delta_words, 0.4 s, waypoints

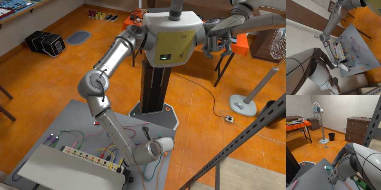R 128 769 364, -10 83 55, 99 4 12, 0, tips 18 39 122, 19 61 124, 7 49 68, -12 46 60. L 302 357 510, 11 86 -49, 99 -9 8, 16, tips 16 -28 122, 17 -73 124, 7 -47 80, -11 -43 71. Base. Camera 923, 3 76 65, 100 -4 0

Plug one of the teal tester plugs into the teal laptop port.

R left 23 up 82 near 41 ccw 28t501513495i502488494m500499501r500500500 L right 0 tipaway 0t500500500m500500499r500500500 B500500500
